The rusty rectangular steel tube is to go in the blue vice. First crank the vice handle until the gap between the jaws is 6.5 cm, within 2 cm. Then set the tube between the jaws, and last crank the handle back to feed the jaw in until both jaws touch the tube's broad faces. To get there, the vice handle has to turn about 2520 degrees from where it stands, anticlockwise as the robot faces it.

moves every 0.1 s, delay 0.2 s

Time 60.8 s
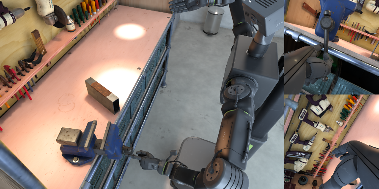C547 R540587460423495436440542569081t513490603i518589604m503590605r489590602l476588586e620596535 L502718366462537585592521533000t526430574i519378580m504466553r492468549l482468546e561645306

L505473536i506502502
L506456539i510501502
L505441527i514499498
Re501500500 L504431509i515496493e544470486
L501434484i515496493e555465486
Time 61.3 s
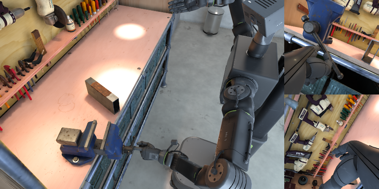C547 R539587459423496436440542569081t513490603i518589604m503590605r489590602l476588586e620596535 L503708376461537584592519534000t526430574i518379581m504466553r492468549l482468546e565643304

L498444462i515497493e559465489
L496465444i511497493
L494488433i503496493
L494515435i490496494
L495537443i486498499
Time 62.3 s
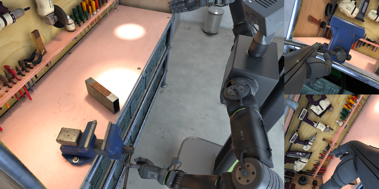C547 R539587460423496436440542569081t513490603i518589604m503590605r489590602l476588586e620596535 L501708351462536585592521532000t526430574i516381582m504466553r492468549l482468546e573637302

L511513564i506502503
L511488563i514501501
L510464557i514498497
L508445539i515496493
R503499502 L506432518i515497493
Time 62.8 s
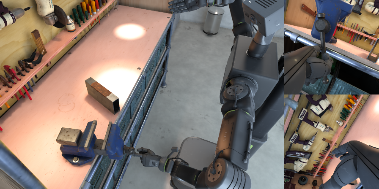C547 R539587459423496436440542569081t513490603i518589604m503590605r489590602l476588586e620596535 L504713372461537584592520534000t525430574i520381583m504466553r492468549l482468546e563644305

L502433491i515498493
L499440468
L496459448i504497495
L494481435i493498500
L494508434i486503507
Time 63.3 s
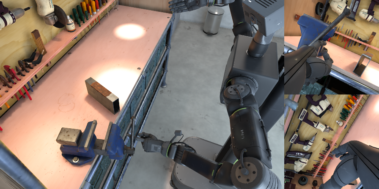C547 R540587460423495436440542568081t513490603i518589604m503590605r489590602l476588586e620596535 L504690370462537585592520532000t526430574i534380579m504466553r492468549l482468546e581632301

L494532439i485504507
L497551458i486505506
L500563479i486501500
L504564506i489497495
L506558530i495493491
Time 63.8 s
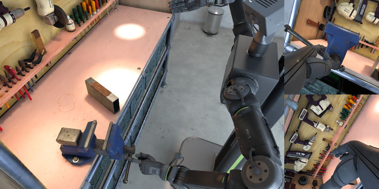C547 R539587460423496436440542568081t513490603i518589604m503590605r489590602l476588586e620596535 L502704350462536585592521532000t526430574i516383585m504466553r492468549l482468546e578633301

L509540550i504491489
L511520562i513493490
L511494564i515498495
L510469561i514501500
L508448545i514503503
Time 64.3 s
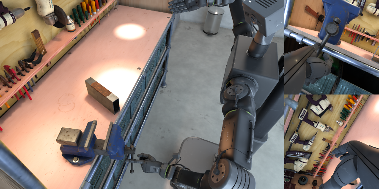C547 R539587459423496436440542569081t513490603i518589604m503590605r489590602l476588586e620596535 L504717366461536585592521534000t526430574i521372571m504466553r492468549l482468546e563644305

L506434525i514505505
L503431499i513505504
L500436474i508504503
L497454453i500501500e559469492
L495474437i490499499e549476496
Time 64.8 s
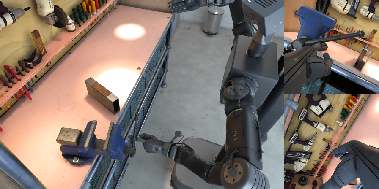C547 R539587460423495436440542569081t513490603i518589604m503590605r489590602l476588586e620596535 L506695375462537585592519533000t526430574i532382583m504466553r492468549l482468546e576635301

L493501433i486496496
L494525436i487494493
R500500500 L496547453i487492490
L499561473i489494492
L502564499i494496495
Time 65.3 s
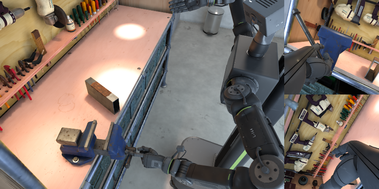C547 R540587460423495436440542568081t513490603i518589604m503590605r489590602l476588586e620596535 L503695352462537585592521532000t526430574i518379580m504466553r492468549l482468546e584631301

L505560523i502500501
L508546540i511505506
L509530547i513507509
R502499501 L514515534i513510511
L522505513i512514513
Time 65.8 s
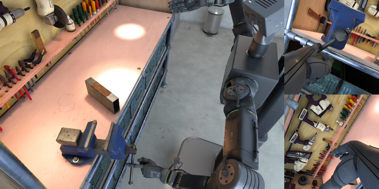C547 R539587460423496436440542569081t513490603i518589604m503590605r489590602l476588586e620596535 L505717360461536585592521533000t526430574i523378579m504466553r492468549l482468546e566643304

L532500501i508513511
L542499500i502510509
L543498504i495506505
L539497505i489500500
R501500501 L527498504i492492493
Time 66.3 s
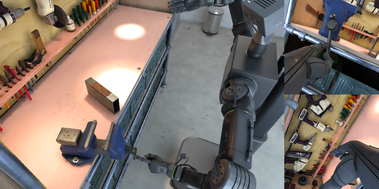C547 R540586460423495436440542569081t513490603i518589604m503590605r489590602l476588586e620596535 L517718362462537585592521533000t526430574i527389590m504466553r492468549l482468546e566643304

Li497492493
Li501494495
Li501497497
hold
hold
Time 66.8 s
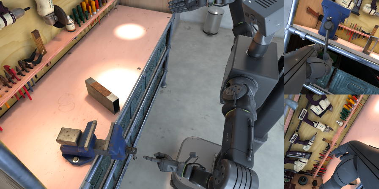C547 R539587460423496436440542569081t513490603i518589604m503590605r489590602l476588586e620596535 L522718363462537585592521533000t526430574i522379582m504466553r492468549l482468546e566642304

Li501498497
Le495500501
hold
Re500499500 Le491498503
hold
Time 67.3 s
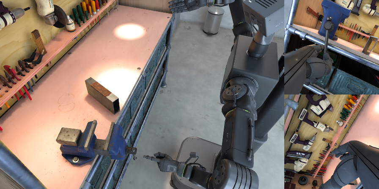C547 R539587460423496436440542569081t513490603i518589604m503590605r489590602l476588586e620596535 L522718363462537585592521533000t525430574i523381583m504466553r492468549l482468546e566642304

Re500501500 Le492499503
hold
Re500501500 Le493499503
hold
Le493500502
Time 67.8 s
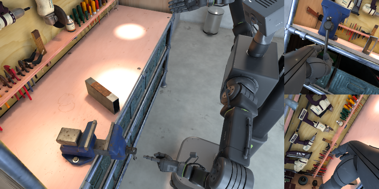C547 R539587460423496436440542569081t513490603i518589604m503590605r489590602l476588586e620596535 L522718363462537585592521533000t526430574i523380583m504466553r492468549l482468546e563642305

L500496507501502500500t494530525i496530520m500496531r499498530l501502522
L498492519503507498500t491560531i495539522m499459552r497463553l499487541
L495486534505512496500t490563527i496530517m499454547r497455550l494458543
L492482546508516495500t491549511i498515505m499462523r498452526l493452526
L491478555509519494500t494527501i499505501m500479503l497461504
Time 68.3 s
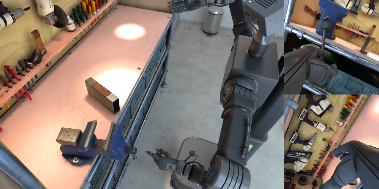C547 R539587460423496436440542569081t513490603i518589604m503590605r489590602l476588586e620596535 L521716368467535588594518528036t519475604i518414605m503440602r490445599l480459586e561641306

L490476560510521494500r501489499l499484497
L490473563509523493500l500492497
L489471564507523493500i500501500
L490467564504524494500r500499500l500498499
L490464564500523495500l500499500
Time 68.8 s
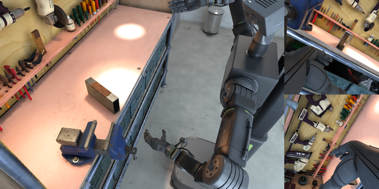C547 R539587460423496436440542569081t513490603i518589604m503590605r489590602l476588586e620596535 L518707391496525597600507502070t513502605i517419605m503420605r490419602l476420589e560643307

L491459563496522496500
L491455561492521497500
L490453555489517499500
Re500500499 L489455545488512502500e488523510
L488456537488506504500e489526510
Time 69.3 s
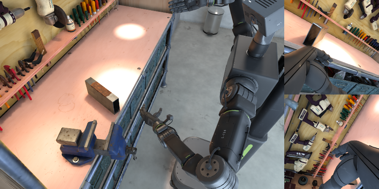C547 R539587460423495436440542569081t513490603i518589604m503590605r489590602l476588586e620596535 L515692415526529592596500473070t513502605i517419605m503419605r490419602l476419589e555648309

L486454531487502506500e487529513
L482446527487497508500e482530519
L478438524487492511500e475525524
L478432519489488513500e471521529
L479430514492484514500e469515530
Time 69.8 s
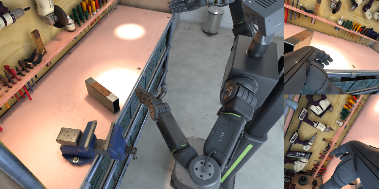C547 R539587460423495436440542569081t513490603i518589604m503590605r489590602l476588586e620596535 L509674429527547584595502469070t513502605i517419605m503419605r490419602l476419589e549658315

L480429509496481515500e469510531
L478435507497479513500e466505536
L472446507496478510500e463499540
L466467508494478504500e464498543
L460492510492479496500e468494541
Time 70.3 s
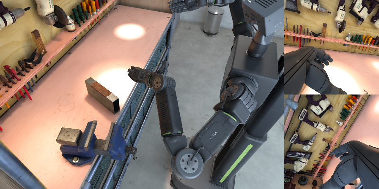C547 R539587460423495436440542569081t513490603i518589604m503590605r489590602l476588586e620596535 L499648433497556583598517491070t513502605i517419605m503419605r490419602l476419589e536662328

L458514510491480490500e474489534
L457528509490481487500e478485530
L458535507489481486500e481483525
L459537505488481487500e482480526
L460536503488480488500e483478526
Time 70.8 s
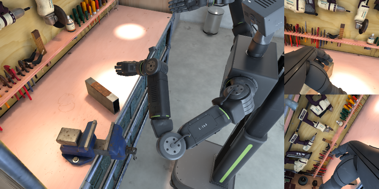C547 R539587460423495436440542569081t513490603i518589604m503590605r489590602l476588586e620596535 L482652436483567572598507516070t513502605i517419605m503419605r490419602l476419589e526658341

L462535501487480489500e483472528
L464532499487479491500e484463528
L466529497486478493500e485454529
Re500500500 L467523495486478495500e488446531
L469517493487477497500e491443536
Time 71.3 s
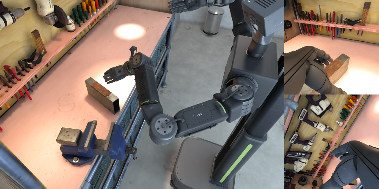C547 R539587460423495436440542569081t513490603i518589604m503590605r489590602l476588586e620596535 L466665437477580555591498542070t513502605i517419605m503419605r490419602l476419589e519646352

L471511491487477499500e495444539
L473506491488478501500e498451542
L476503492489480502500e500460543
L481500493491483502500e502469539
L487498495493488502500e502479531
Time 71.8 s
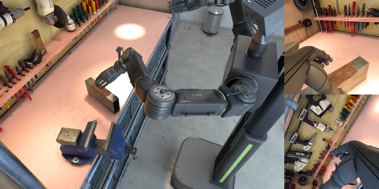C547 R539587460423495436440542569081t513490603i518589604m503590605r489590602l476588586e620596535 L455671434466588532575505566070t513502605i517419605m503419605r490419602l476419589e517626366

L493498496
hold
hold
hold
hold
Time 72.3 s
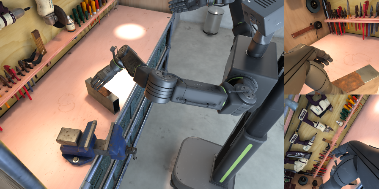C547 R539587460423495436440542568081t513490603i518589604m503590605r489590602l476588586e621596535 L451671433461589523567510573070t513502605i517419605m503419605r490419602l476419589e518620373

hold
L501509501t500496500i500505500m500505500r500505500l500504502e500499506
L501518502t500491500e500499509
L501528502t500497500m500505500r500505500e500499513
L502533502t500497500i500504500m500505500r500505500l501504501e499503513
L501533500t500501500i501500500m500501500e498508511
L502528500t500488500i500506500m500502500e498510507
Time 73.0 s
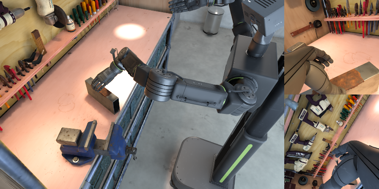C547 R539587460423495436440542569081t513490603i518589604m503590605r489590602l476588586e621596535 L451678434461589523567511573059t513497605i517425605m503425605r490424602l477423591e518620376

L501518499t500500499i500502500m500502500l500501500e498509505
Lt500499500i500501500m500501500e499505503
Lt501483497i500510499m500507499
Lt500501500i500500499m500501500
Lt500502500i500499500
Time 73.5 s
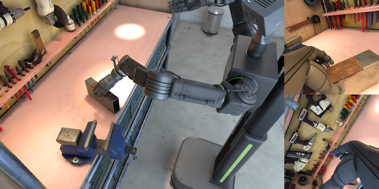C547 R539587460423495436440542568081t513490603i518589604m503590605r489590602l476588586e621596535 L451686434461589523568511573054t513494605i518428605m503427605r490427602l477426592e517622378

L501500499t499509500
hold
Lt500501500m500499500
hold
L502499499
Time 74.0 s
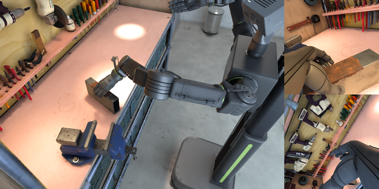C547 R539587460423495436440542568081t513490603i518589604m503590605r489590602l476588586e621596535 L451686434461589523568510573053t512493605i518428605m503428605r490427602l477426592e517623378

hold
hold
L501500499
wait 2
L501499499t500495500i500505500m500505500r500505500l500506500
hold
Li500505500m500505500r500505500l500505500
Lt500496500i500505500m500505500r500505500l500505500
Lt500496500i500505500m500505500r500505500l500505500
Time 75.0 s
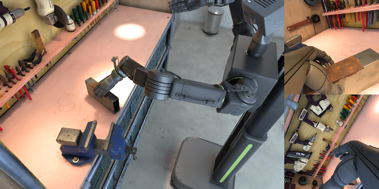C547 R539587460423495436440542568081t513490603i518589604m503590605r489590602l476588586e621596535 L451686433461589523568511573045t513489605i518432605m503432605r490431602l477432592e517622378

Lt500496500i500505500m500505500r500505500l500505500
Lt500496500i500501500m500505500r500505500l500505500
Lt501492499i500505499m500502499r500506500
Lt502474493i500514497m500506498l500501500
Lt504459483i499522494m500510496r500506499l500502500
Lt505456479i499523492m500512496r500507498l500503500
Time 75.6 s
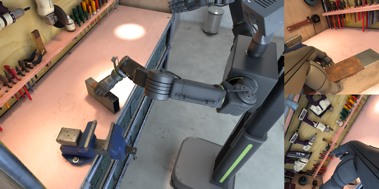C547 R539587460423495436440542568081t513490603i518589604m503590605r489590602l476588586e621596535 L451686433461589523568510573035t513485604i518437605m503437605r490438603l477437592e517622378

Lt505456479i499526492m500514496
L501494499500500500500m501515496
L501485499
L501471498500500500500i500526491
L502455495500501501500
L505442487500504501500
L508432475500509501500t505455478m500513495l501503500
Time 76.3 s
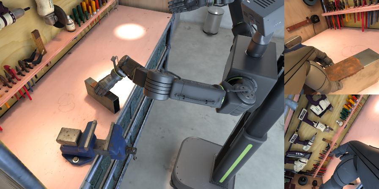C547 R538587460423496436440542568081t513490603i518589604m503590605r489590602l476588586e621596535 L450683433462590523568510572034t513485605i518438605m503438606r489439602l476439592e518620376

L509431465500512500500
L509433458500514500500
L509438453500516500500
L509442450500518500500e526490437
L510448445500520500500e529499434
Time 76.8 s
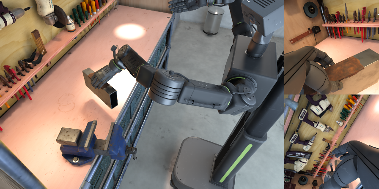C547 R539587460423495436440542568081t513490603i518589604m503590605r489590602l476588586e621596535 L452659422465589528577510563034t513485605i518438605m503439605r489439602l477439592e524610357

L511455440500522500500e532508434
L512464436500523500500e534518435
L513473433500524501500e535528438
L512480432500525501500e534533445
L512486432500525501500e533537452
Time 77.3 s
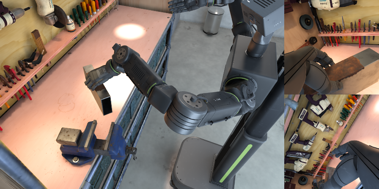C547 R539587460423496436440542568081t513490603i518589604m503590605r489590602l476588586e621596535 L455643400475590536591510539034t513485605i518438605m503439605r489439602l477439592e537613330

L511491434500525501500e529536462
L511494438500523501500e526533470
L510495444500521501500e520526479
L510496451500518500500e515518486
L509496459499516500500
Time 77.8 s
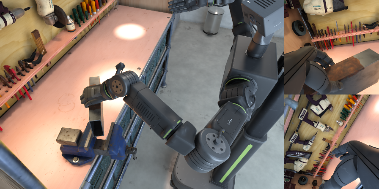C547 R539587460423496436440542569081t513490603i518589604m503590605r489590602l476588586e621596535 L459640372488589544599510505034t513485605i518439605m503439605r489439602l477439592e548628314

L508496465499514501500
L506496474499510501500
L505496484500506501500
L504495493500503500500
hold
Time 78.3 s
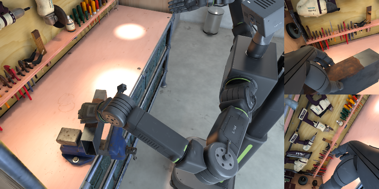C547 R539587460423496436440542569081t513490603i518589604m503590605r489590602l476588586e621596535 L461640359496589545599511488034t513485605i518439605m503439605r489439602l477439592e552632311

hold
Lt504455478l501502500
hold
hold
hold
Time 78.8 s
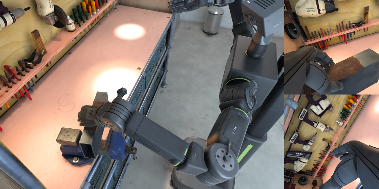C547 R539587460423496436440542569081t513490603i518589604m503590605r489590602l476588586e621596535 L461640358497589545599510486034t513485605i518439605m503439605r489439602l477439592e552632311

L504494501
L504493502
hold
hold
hold
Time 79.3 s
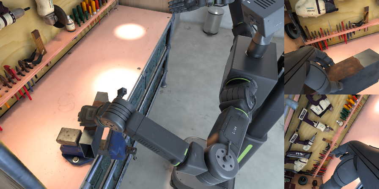C547 R539587460423496436440542569081t513490603i518589604m503590605r489590602l476588586e621596535 L461640358497589545599510487034t513485605i518439605m503439605r489439602l477439592e552632311

L503495500
L504499498
L505505497
L505512497
L504517498
L503522499
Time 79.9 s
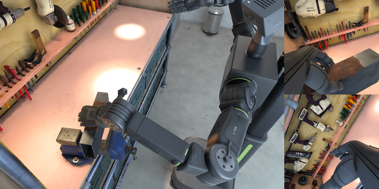C547 R539587460423496436440542569081t513490603i518589604m503590605r489590602l476588586e621596535 L462643358497589545599510487034t513485605i518439605m503439605r489439602l477439592e553634311

L503526500
L503530500
L503532500
L503529500
L503525500
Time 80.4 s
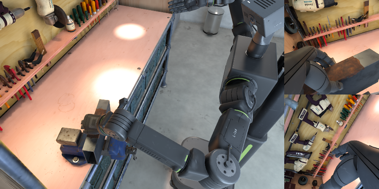C547 R539587460423496436440542569081t513490603i518589604m503590605r489590602l476588586e621596535 L462654357497589545599510487034t513485605i518439605m503439605r489439602l477439592e555638309

L503518501
L503512501
L503507501
L502504500
hold
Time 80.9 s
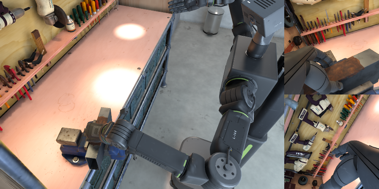C547 R539587460423496436440542569081t513490603i518589604m503590605r489590602l476588586e621596535 L462664357497589545599510487034t513485605i518439605m503439605r489439602l477439592e556640308

hold
L503497500
hold
hold
L502495500
